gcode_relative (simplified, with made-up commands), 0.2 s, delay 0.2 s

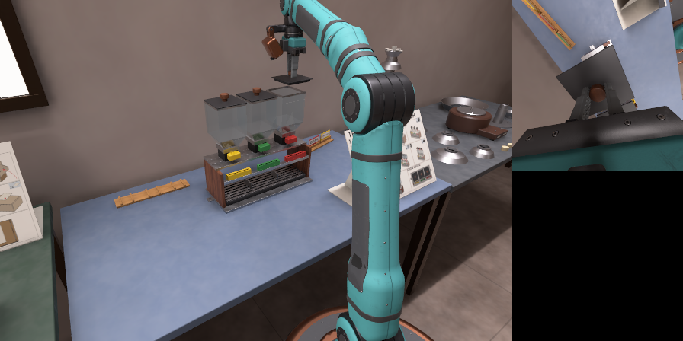R 635 -370 425, 0 -1 -100, -87 50 0, 26. Base. Camera -47 526 668, 60 -62 -50, -72 -69 -1

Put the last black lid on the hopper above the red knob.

G91 G1 X0.1 Y0.8 Z-4.5 A0.0 B0.0 C0.0 S0.0
